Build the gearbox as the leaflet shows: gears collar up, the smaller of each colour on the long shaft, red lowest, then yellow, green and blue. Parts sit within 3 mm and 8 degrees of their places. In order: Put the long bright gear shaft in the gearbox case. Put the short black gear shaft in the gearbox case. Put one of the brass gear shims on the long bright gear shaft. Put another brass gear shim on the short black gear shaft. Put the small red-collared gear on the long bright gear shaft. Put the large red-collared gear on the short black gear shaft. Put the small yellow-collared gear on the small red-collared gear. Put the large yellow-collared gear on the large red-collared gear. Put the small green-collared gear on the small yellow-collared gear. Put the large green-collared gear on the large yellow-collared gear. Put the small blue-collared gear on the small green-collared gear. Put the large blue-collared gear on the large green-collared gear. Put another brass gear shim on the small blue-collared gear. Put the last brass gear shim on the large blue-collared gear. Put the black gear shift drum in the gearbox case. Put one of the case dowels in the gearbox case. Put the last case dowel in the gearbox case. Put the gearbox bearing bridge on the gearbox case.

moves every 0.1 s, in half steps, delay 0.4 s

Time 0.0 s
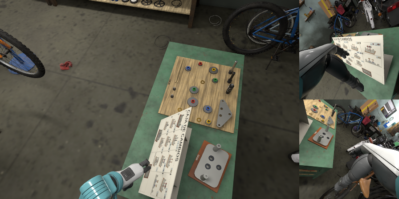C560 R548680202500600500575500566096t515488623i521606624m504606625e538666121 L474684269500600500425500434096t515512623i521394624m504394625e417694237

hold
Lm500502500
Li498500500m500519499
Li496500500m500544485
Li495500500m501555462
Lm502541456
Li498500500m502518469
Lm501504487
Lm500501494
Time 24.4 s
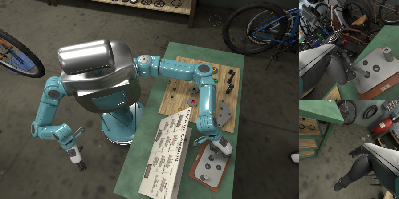C560 R388752302498600509526510404096t515488623i521606624m504606625e324739343 L567720299501600496414504552003t519466606i520442608m506455563e553682387

L500528500
hold
hold
hold
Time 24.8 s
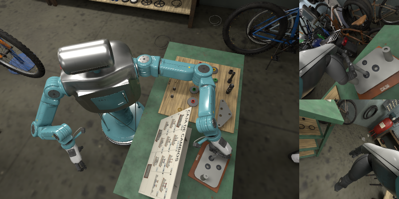C560 R388752303498600509526509404096t515488623i521606624m504606625e324739343 L567722299502600495414504552003t521467606i520442608m506455563e553683387

L500498502
L500480502
L504462501500500500500t500485493
L509454505
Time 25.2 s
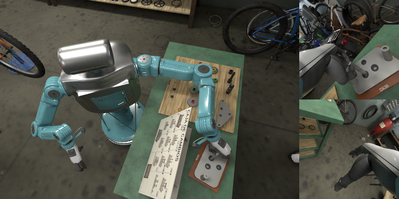C560 R388752303498600509526510404096t515488623i521606624m504606625e324739343 L567724299502600494415504552003t521467606i520442607m506455563e553683387

L511478504
L509506503
L504512501
L500504502498502500500
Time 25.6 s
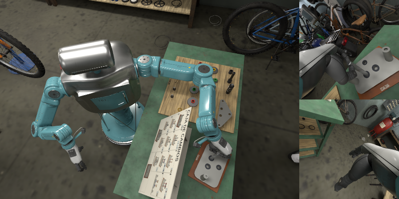C560 R388752302498600509526510404096t515488623i521606624m504606625e324739342 L567720299501600495414504552003t521466606i520442608m506455563e553682387

hold
hold
hold
L493510497e499496496
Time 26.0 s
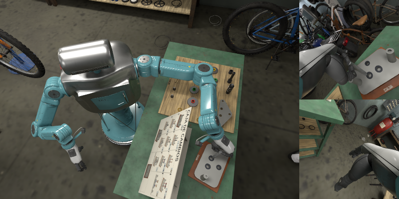C560 R388752302498600509526510404096t515488623i521606624m504606625e324739342 L569719300501600495414504552002t520466607i520442608m506455563e554682388

L487522494e499500492
L489528494e499506496
L494528499e500508500
L498526502
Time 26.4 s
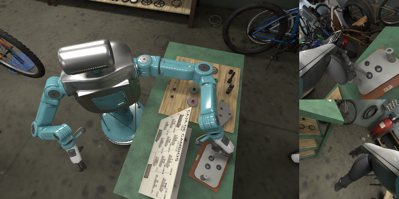C560 R388752302498600509526510404096t515488623i521606624m504606625e324739343 L569719300501600494415504552002t520466607i520442608m506455563e554682389

L500522502
L500514500
hold
hold
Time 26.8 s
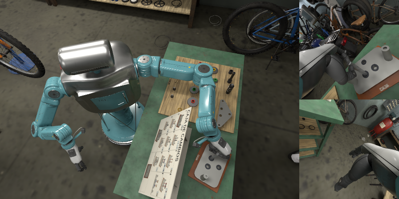C560 R388752302498600509526510404096t515488623i521606624m504606625e324739342 L567724299501600495415504552002t520466607i520442608m506455563e554683388

Lt500489495i501512493
Lt500496498i500504498
Lt500501500i500499500
Lt501502500
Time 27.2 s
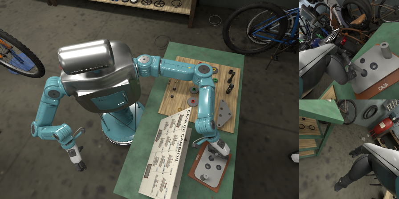C560 R388752302498600509526510404096t515488623i521606624m504606625e324739343 L567728299501600494415504552002t520466607i520442608m506455563e554684388

Lt500502501i500498500
Lt500503501i500498500
Lt500506501i500493500m500500502
Lt499504500i499494499m500501506
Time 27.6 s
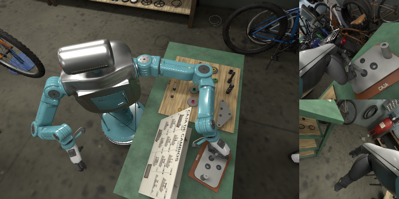C560 R388752302498600509526510404096t515488623i521606624m504606625e324739343 L567727299501600494415504552004t520467607i519441608m506455563e554684388

Lt498501499m500502507
Li499499500m500501507
Lm500500505
Lm500499504
L500498500i499501500
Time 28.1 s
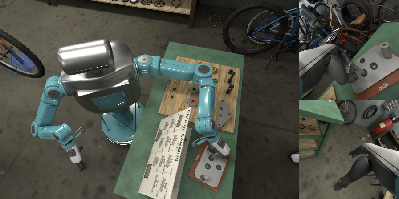C560 R388752302498600509526510404096t515488623i521606624m504606625e324739343 L567727299501600494415504552012t520473608i519435608m506456565e554684388

L500482500
L501460504t499501500i499499500
L507442519500502500500i500499500
L517434542502504498500
